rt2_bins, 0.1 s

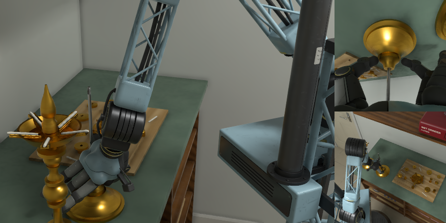R 288 529 61, 46 14 -87, -28 96 0, 59, tips 0 -43 165, 30 124 157, 0 39 167, -30 125 157. Base. Camera -689 796 756, 81 -39 -43, -42 -91 3

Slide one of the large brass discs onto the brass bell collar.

0 121 125 130 124 140 128 158 128 128 127 128 128 128 128 128 128 128 128 128 128 128 128
